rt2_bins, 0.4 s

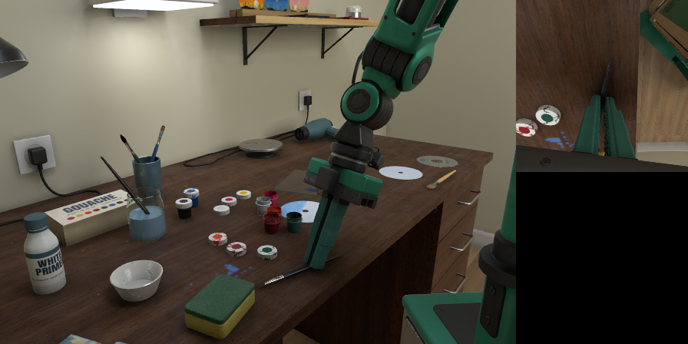R 474 304 16, -19 33 -93, -86 -51 0, 7. Camera -122 421 377, 95 -3 -32, -4 -100 -2

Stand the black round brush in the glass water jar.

0 134 134 161 120 120 133 255
